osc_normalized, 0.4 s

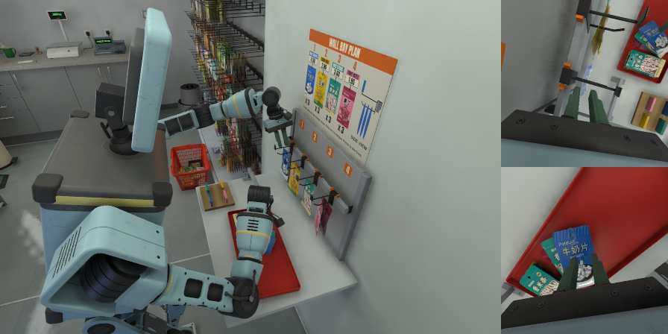R 426 -5 863, 0 0 -100, -63 -77 -1, 25. L 629 278 1070, 19 -27 -94, -98 -6 -19, 17. Base. Camera 207 -622 1674, 24 77 -59, 96 -29 0

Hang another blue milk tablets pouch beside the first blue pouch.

[0.000, 0.000, 0.000, 0.000, 0.000, 0.000, 0.55, -0.004, 0.005, 0.019, 0.000, 0.000, 0.000, 0.69, 0.000, 0.000, 0.000]
